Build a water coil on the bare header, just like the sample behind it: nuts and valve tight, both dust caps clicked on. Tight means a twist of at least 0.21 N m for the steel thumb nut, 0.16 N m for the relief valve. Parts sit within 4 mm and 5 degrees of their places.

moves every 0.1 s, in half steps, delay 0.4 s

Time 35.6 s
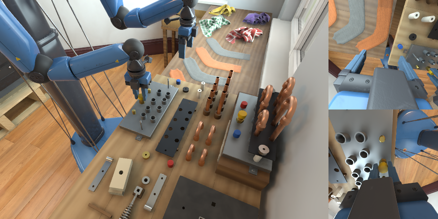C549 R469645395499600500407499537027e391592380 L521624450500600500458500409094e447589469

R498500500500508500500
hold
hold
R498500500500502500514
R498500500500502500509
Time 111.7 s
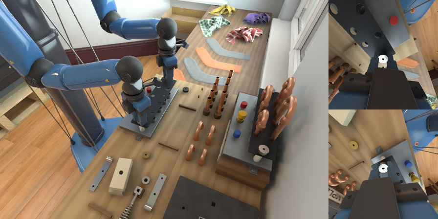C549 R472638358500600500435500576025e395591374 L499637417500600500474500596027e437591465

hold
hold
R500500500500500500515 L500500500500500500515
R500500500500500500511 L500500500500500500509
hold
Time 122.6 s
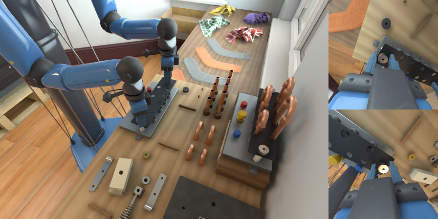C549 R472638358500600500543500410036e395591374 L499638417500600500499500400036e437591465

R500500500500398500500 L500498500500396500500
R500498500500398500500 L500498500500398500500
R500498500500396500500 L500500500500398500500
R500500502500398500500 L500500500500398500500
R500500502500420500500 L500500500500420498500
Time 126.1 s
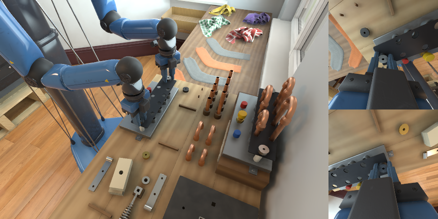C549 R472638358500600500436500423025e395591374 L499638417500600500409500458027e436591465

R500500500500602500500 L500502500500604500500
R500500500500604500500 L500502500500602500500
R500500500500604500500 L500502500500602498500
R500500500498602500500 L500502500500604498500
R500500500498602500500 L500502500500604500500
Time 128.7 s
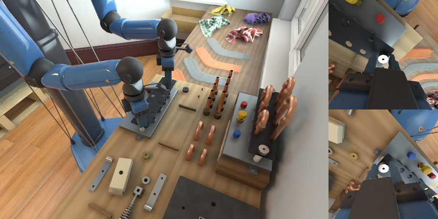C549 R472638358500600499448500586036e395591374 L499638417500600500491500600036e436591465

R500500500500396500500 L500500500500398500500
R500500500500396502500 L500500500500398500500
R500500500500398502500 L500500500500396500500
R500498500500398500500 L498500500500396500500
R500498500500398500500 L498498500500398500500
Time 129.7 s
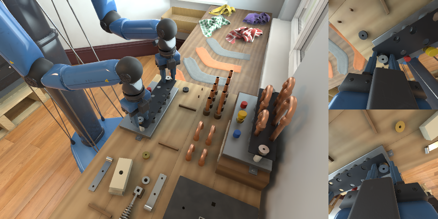C549 R472638358500600500440500420036e395591374 L499638417500600500412500453036e436591465

R498500500500396500500 L500500500500398502500
R498500500500396500500 L500500500500398500500
R500500500500398500500 L500500500500396500500
R500498502500398502500 L498498500500398500500
R500498502500398502500 L500498500500398500500
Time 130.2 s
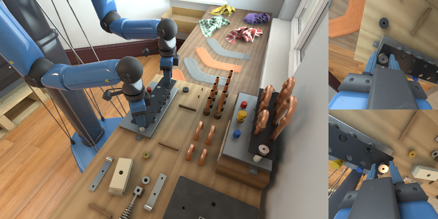C549 R472638358500600500534500406036e395591374 L499638417500600500490500401036e436591465

R500500500500398500500 L500500500500396500500
R500500500500398500500 L500500500500396500500
R500498500500396500500 L500500500500398500500
R500498500500396500500 L500500500500398500500
R500500500500398500500 L500498500500398500500
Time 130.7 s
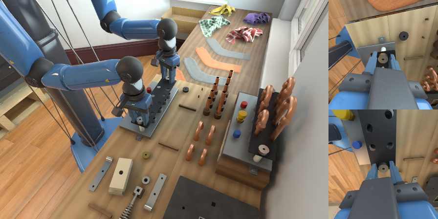C549 R472638358500600500597500476036e395591374 L499638417500600500577500436036e436591465

R500500500500422500500 L500498500500420500500
R500500500500462500500 L500500500500462500500
hold
hold
R498498500500500500464 L498498500500500500464
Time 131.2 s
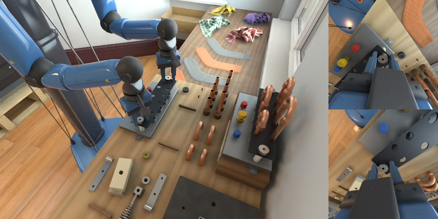C549 R472638358500600500576500565036e395591374 L499638417500600500596500526036e437591465

hold
R500500500
hold
hold
L500500500
R500500500500524500500 L500500500500524500500
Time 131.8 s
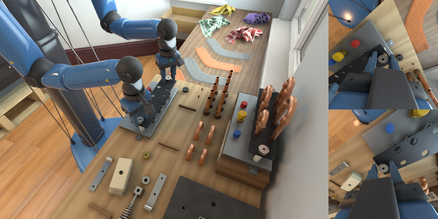C549 R472638358500600500569500572036e395591374 L499638417500600500593500536034e437591465

R500500500500566500500 L500500500500566500500
R500500500500594498500 L500500500500594500500
R500500502500600498500 L500500500500602500500
R500500502500602498500 L500500500500602500500
R500500502500604498500 L500500500498602500500
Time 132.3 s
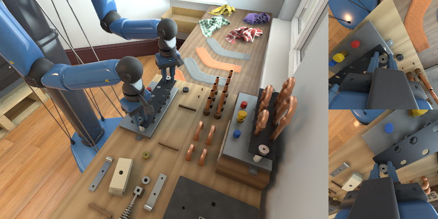C549 R472638358500600500574500567025e395591374 L499638417500600500596500529027e437591465

R500500502500602498500 L500500500498602500500
R502500502500602498500 L500500500500604500500
R502500500500604498500 L500500500500604498500
R502500500500604498500 L500500500500602500500
R502500500498602500500 L500502500500602500500
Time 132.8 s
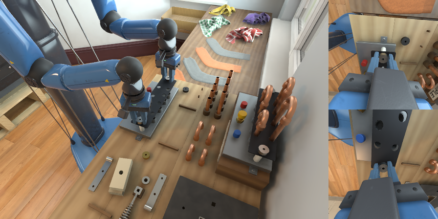C549 R472638358500600500595500470025e395591374 L499638417500600500573500432027e436591465

R502500500498602500500 L500502500500604500500
R502500500498604498500 L500502500500604500500
R502500500498604498500 L500502500500602500500
R502500500498602500500 L500502500500602500500
R502500500498602500500 L500502500500604500500
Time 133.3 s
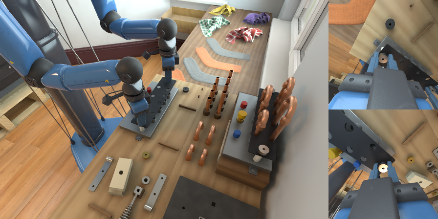C549 R472638358500600500538500407025e395591374 L499638417500600500494500400027e436591465

R502500500498604500500 L500502500500604500500
R502500500498604500500 L500502500500602500500
R502500500498602500500 L500502500500602500500
R500500500498602500500 L500502500500604500500
R500500500498604500500 L500502500500604500500
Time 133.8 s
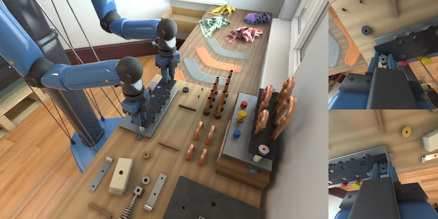C549 R472638358500600500444500417025e395591374 L499638417500600500414500450027e436591465

R500500500498604500500 L500502500500602500500
R500500500498602500500 L500502500500602500500
R500500500498602500500 L500502500500604500500
R500500500500604500500 L500502500500604500500
R500500500500604500500 L500502500500602500500
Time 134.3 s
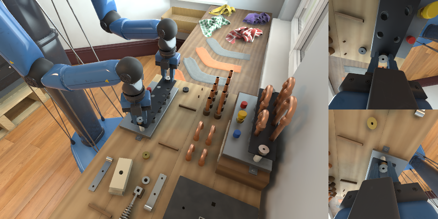C549 R472638358500600500400500501025e395591374 L499638417500600500410500544027e436591465

R500500500498602500500 L500502500500602500500
R500500500498602500500 L500502500500604500500
R500500500498580500500 L500502500500580500500
R500500500498538500500 L500502500500538500500
hold
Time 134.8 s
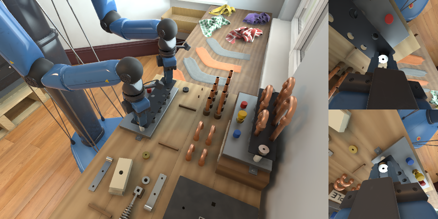C549 R472638358500600500445500584025e395591374 L499638417500600500486500599027e437591465

hold
R500500500498500500514 L500502500500498500515
R500500500498500500511 L500502500500498500509
hold
hold
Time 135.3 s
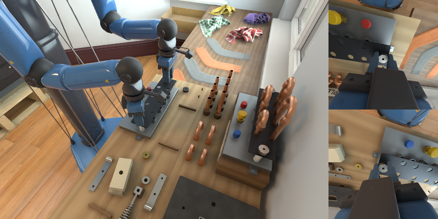C549 R472638358500600500498500600025e395591374 L499638417500600500542500591027e437591465

R500500500500492500500 L500500500500492500500
R500500500500456500500 L500498500500456500500
R500498500500418500500 L500498500500418500500
R500498500500402500500 L500500500500400500500
R500500500500398500500 L500500500500398500500
R500500500500396500500 L500500502500398500500
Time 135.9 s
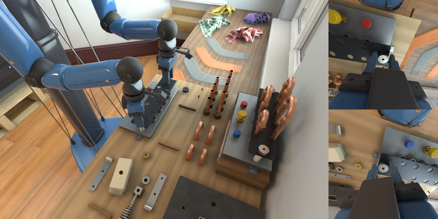C549 R472638358500600500496500600036e395591374 L499639417500600500539500592036e437591465

R500500500500396500500 L500500502500398500500
R500500500500398500500 L500498500500396500500
R498500500500398500500 L500498500500396500500
R498500500500398500500 L498500500500398500500
R500500500500398502500 L498500500500398500500
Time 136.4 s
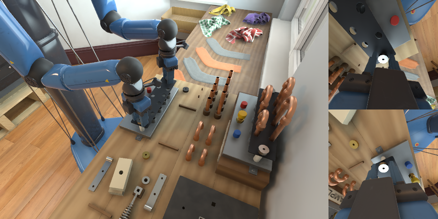C549 R472638358500600500419500559036e395591374 L499639417500600500453500588036e436591465

R500500500500396502500 L500500500500398500500
R500498500500396500500 L500500500500398500500
R500498500500398500500 L500500500500396500500
R500500500500398500500 L500498500500398500500
R500500500500398500500 L500498500500398500500
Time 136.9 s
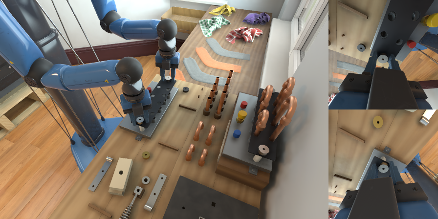C549 R472638358500600500406500466036e395591374 L499639417500600500400500510036e436591465

R500500500500398502500 L500500500500398500500
R500500502500398502500 L500500500500398500500
R500500502500398500500 L500500500500396500500
R500498500500398500500 L500500500498396500500
R500498500500396500500 L500500500498398500500
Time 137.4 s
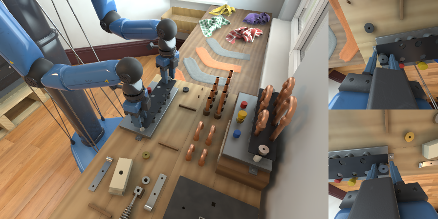C549 R472638358500600500476500403036e395591374 L499638417500600500436500423036e436591465

R500500500500396500500 L500498500500398502500
R498500500500398500500 L500498500500398502500
R498500500500398500500 L500500500500398500500
R500500500500396500500 L498500500500396500500
R500500500500398500500 L498500500500398500500
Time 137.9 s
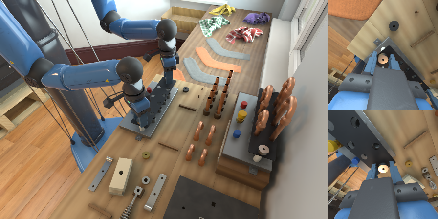C549 R472638358500600500567500426036e395591374 L499639417501600500529500404036e436591465

R500498500500398500500 L500500502500398500500
R500498500500398500500 L500500502500396500500
R500500500500404500500 L500500500500404500500
R500500500500440500500 L500498500500442500500
L500498500500480500500
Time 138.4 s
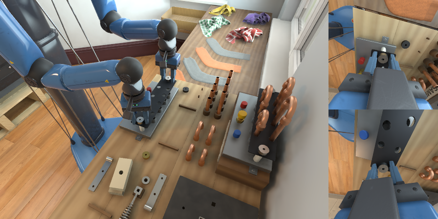C549 R472638358500600500597500524036e395591374 L499639417500600500598500480036e436591465

hold
R500500500500500500464 L500500500500500500464
hold
hold
hold
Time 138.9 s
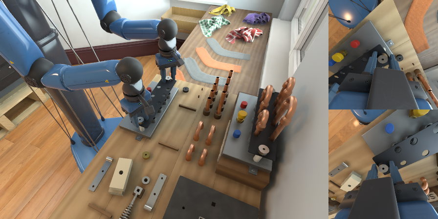C549 R472638358500600500569500572036e395591374 L499638417500600500594500535036e436591465

L500500500
hold
R500498502500508500500 L500500500500508498500
R500498502500542500500 L500500500500542498500
R500498502500580500500 L500500500500580500500
R500498502500598500500 L500500500500596500500
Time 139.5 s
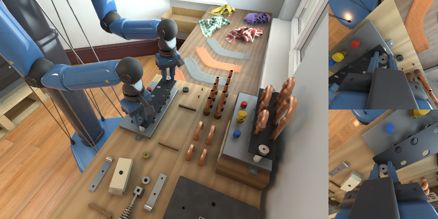C549 R472638358500600500569500572025e395591374 L499639417500600500594501535027e437591465

R500498502500600500500 L500500500500600500500
R500498502500600500500 L500500500500600500500
R500498502498602500500 L500500500500600500500
R502500502498602500500 L500500500500600500500
R502500502500602500500 L500500500500602500500
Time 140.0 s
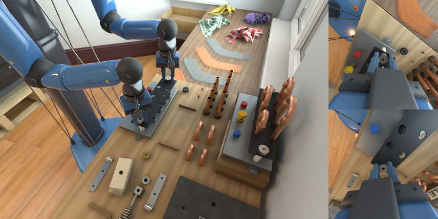C549 R472638358500600500595500530025e395591374 L499639417500600500599500486027e436591465

R502500502500602498500 L500500500500600500500
R502500502500600498500 L500500500500600500500
R502500500500600498500 L500500500500600500500
R502500500500602498500 L500500500500600500500
R502500500498602498500 L500500500500600500500
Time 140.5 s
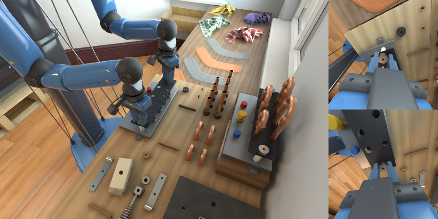C549 R472638358500600500579500439025e395591374 L499639417500600500545500411027e437591465

R502500500498600500500 L500500500500600500500
R502500500498600500500 L500500500500600500500
R502500500498602500500 L500500500500600500500
R502500500498600500500 L500500500500600500500
R502500500498600500500 L500500502500602500500
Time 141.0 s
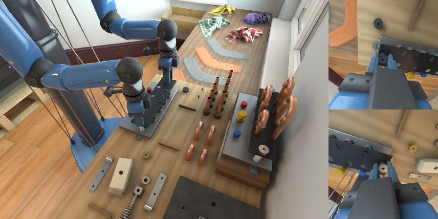C549 R472638358500600500496500400025e395591374 L499639417500600500453500412027e436591465

R502500500498602500500 L500500502500602500500
R502498500500604498500 L500500502500600500500
R500498500500604498500 L500500500500600500500
R500500500500602500500 L500500500500602500500
R502500502500602500500 L500500500500604500500
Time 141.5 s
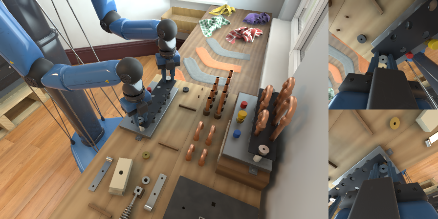C549 R472639358500600500417500445025e395591374 L499639417500600500401500487026e436591465

R502500500500598500500 L500500500500598500500
R500500500500574500500 L500500500500574500500
R500500500500546500500 L500500500500546500500
R500500500500522500500 L500500500500520500500
L500500500500508500500
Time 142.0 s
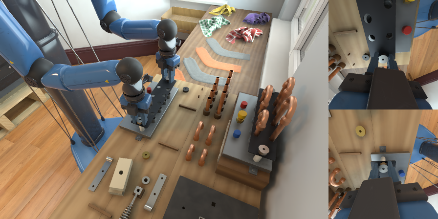C549 R472638358500600500407500536026e395591374 L499639417500600500432500573028e436591465

hold
hold
R500500500500502500514 L500500500500504500514
R500500500500502500509 L500500500500504500510
hold
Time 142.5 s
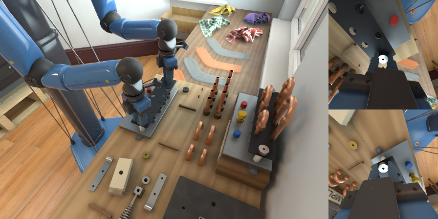C549 R472639358500600500427500569027e395591374 L499639417500600500463500593026e436591465

hold
hold
hold
hold
hold
R498482498498488498504 L500480500498484498496
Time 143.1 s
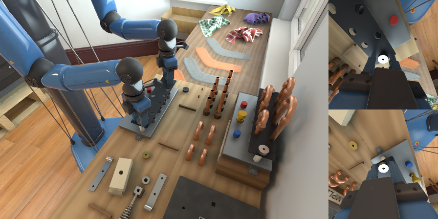C549 R472639358500600500428500569036e395591374 L499639417500600500465500594036e436591465

R495466495497474495500 L502458500497468493500
R486462488495456493500 L505444497495452491500
R477464480493444491500 L512442490493438491500
R468468473491438491500 L526452476489430492500
R463476468489436492500 L540468464489430492500
R463482466487436492500 L548486455487430492500
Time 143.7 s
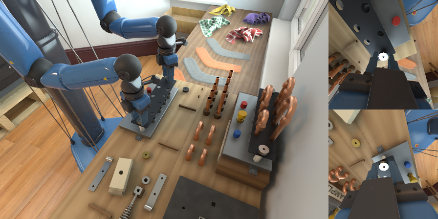C549 R472635357502600499422502562036e394592374 L500634417502600499454502589032e436592465

R461486465485436492500 L552498452485430494500
R459488465485436494500 L552500454483432493500
R459490465483438495500 L552500454483432493500
R459492465481438495500 L550500453481432495500
R459492465481438495500 L550500453479432495500
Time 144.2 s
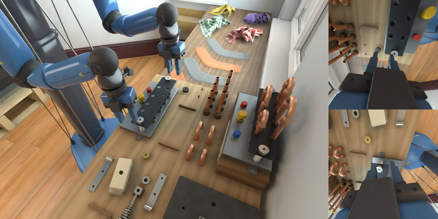C549 R463627350513599494401513508040e383593376 L508624409513599494411514543032e441590460

R459492465480438497500 L552500454477432494500
R461492465478438499500 L552500454476432496500
R463492466476442498500 L552500454474432498500
R464492470478448497500 L550500453472434498500
R471494477482458499500 L547506457472438498500
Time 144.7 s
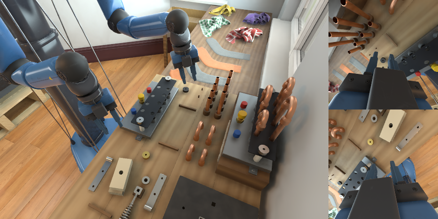C549 R452624340524596489416515449040e371593381 L522624396524597489405521477032e449586453

R478496482486470500500 L542512462472444498500
R489498490492484499500 L530520474478458499500
L514526488486472500500
L505518497492486501500
hold
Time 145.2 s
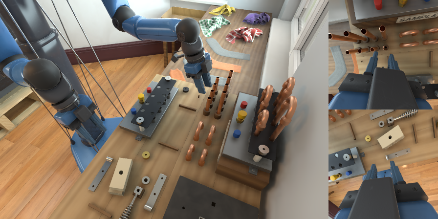C549 R442622332533593485452503412040e364592388 L536625383534593484438510422032e457581445

hold
hold
L500518500
L500536500502500500500
L500542500
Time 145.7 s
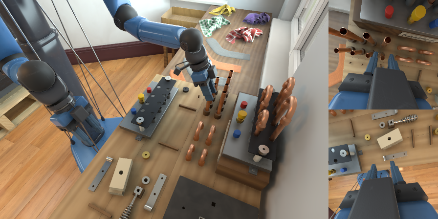C549 R441622330535593484459500409040e363591390 L541630380538591482458499409032e458579443

L500534500
L500520500
hold
hold
L498498502500500500468
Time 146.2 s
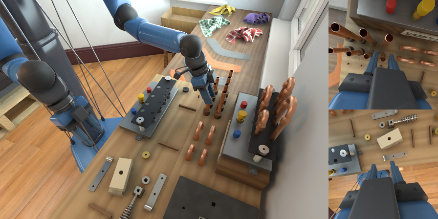C549 R441622330535593484459500409040e363591390 L541636380538591483458500409032e459579443

hold
L500500500
hold
hold
hold
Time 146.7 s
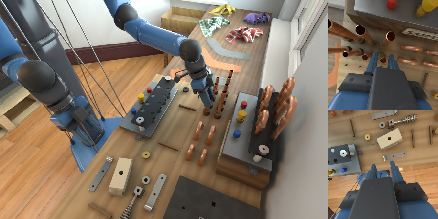C549 R441622330535593484458500409040e363591390 L541638380538591483458500409032e459579443

hold
hold
L500482500
L500466500
L500456500
L498452500
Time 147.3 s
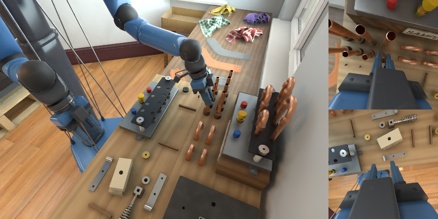C549 R441622330535593484458500409040e363591390 L541638380538591483458500409014e459579443

L494450499
L482452497
L452460494
L420468491
L402478491
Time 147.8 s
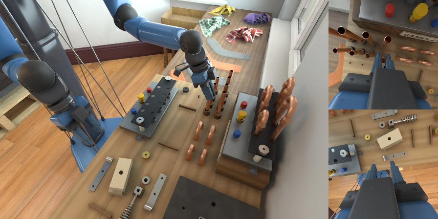C549 R441622330534593484458500409040e363591390 L541629380538591482458500409013e458579443

L397484488
L395490487
L395492487
L394492489
L394492489
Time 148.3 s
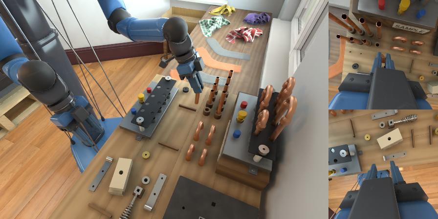C549 R441622330534593484458500409040e363591390 L525619378538591482458500409013e450584446

L397492488
L401494488
L412500490
L428508493
L454516495
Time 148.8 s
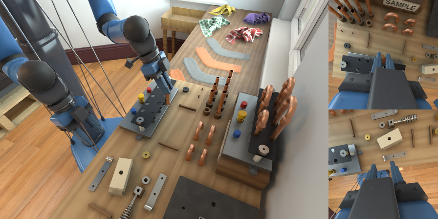C549 R441622330534593484458500409040e363591390 L496616375539591482458500409013e436589451

L476522496
L490518498
L498508500
L500504500
hold
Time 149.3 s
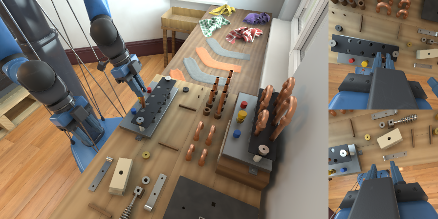C549 R441622330535593484458500409040e363591390 L475617372539591483459500409013e429590454

hold
hold
hold
L500502500
L500506500
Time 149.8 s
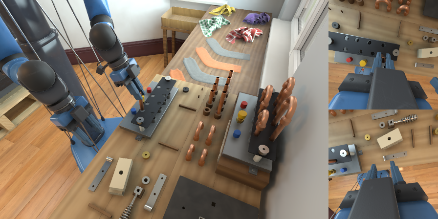C549 R441622330535593484458500409040e363591390 L474620372538591483458500409013e429591455

L498514500
L498524502
L500536502
L500544500
L500546500
L500540500
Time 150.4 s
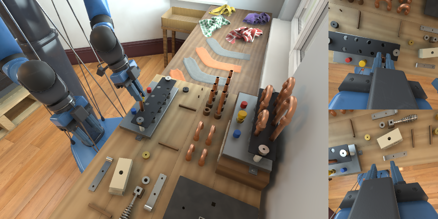C549 R441622330535593484458500409040e363591390 L474622372538591483459500409013e428591455

L500522500
hold
hold
L500502500500500500514
L500502500500500500511
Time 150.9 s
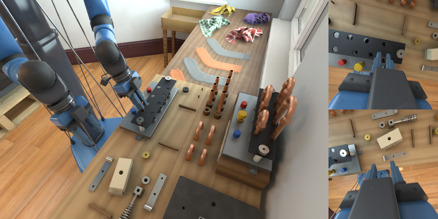C549 R441622330534593484458500409040e363591390 L474633372538591483458500409014e428591457

hold
hold
hold
hold
hold
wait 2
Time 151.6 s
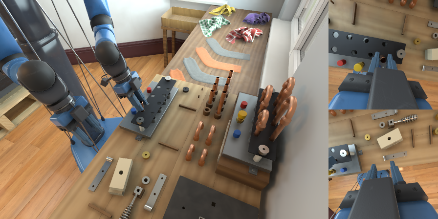C549 R441622330535593484458500409040e363591390 L474634372538591483458500409025e428591458

L500474500
L500446500500500500507
L502424500
L510416502
L535434508
L560460516
L582486521
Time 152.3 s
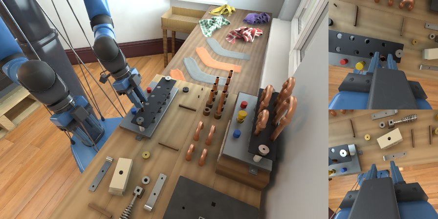C549 R441622330535593484458500409040e363591390 L474628372538591482458500409025e428591457

L596504523
L600510524
L597510525
L595512525
L598512523
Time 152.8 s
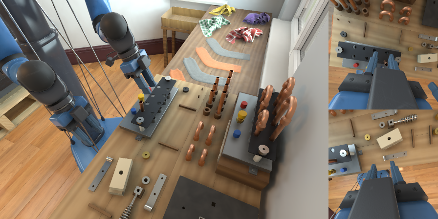C549 R441622330535593484458500409040e363591390 L486614375538591482458500409032e433590453

L597510525
L597510525
L598510523
L596512523
L586524522
